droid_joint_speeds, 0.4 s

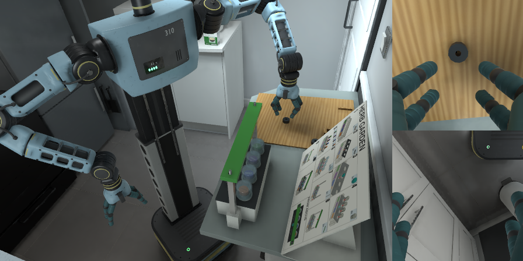R joints -10 83 -50 128 -141 52 149, 212 -319 -6, 0 0 -100, 0 100 0, 112, tips 19 -66 131, 19 66 131, -19 66 131, -19 -66 131. L joints 62 95 -99 120 -108 58 55, 303 409 76, 0 0 -100, 91 42 -1, 43, tips 19 30 132, 19 -29 131, -19 -30 131, -19 29 131. Torso joints 906. Base. Camera 874 -361 761, -68 39 -62, 58 80 -14

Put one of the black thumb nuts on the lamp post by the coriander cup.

[0.00, 0.00, 0.00, 0.00, 0.00, 0.00, 0.00, 0.00, 0.000, 0.000, 0.000, 0.000, 0.000, 0.000, 0.000, 0.000, 0.000, 0.000, 0.000, 0.000, -0.12, -0.15, -0.09, -0.17, -0.10, -0.22, 0.01, 0.61, 0.000, 0.000, 0.000, 0.000, 0.000, 0.000, 0.000, 0.000, 0.000, 0.000, 0.000, 0.000, 0.000, 0.000, 0.000, 0.000]
